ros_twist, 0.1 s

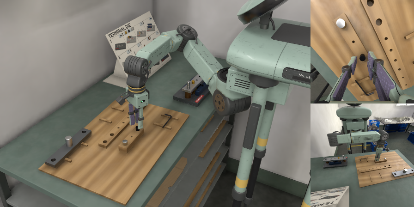R 530 197 924, 0 0 -100, 90 -43 0, 28. Base. Camera -77 1091 1707, 43 -72 -54, -86 -51 1

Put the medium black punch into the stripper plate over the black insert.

twist: {linear: {x: 0.002, y: -0.003, z: -0.051}, angular: {x: 0.00, y: 0.00, z: 0.00}}
gripper: {position: 0.028}
cmd_vel: {linear: {x: 0.000, y: 0.000}, angular: {z: 0.00}}
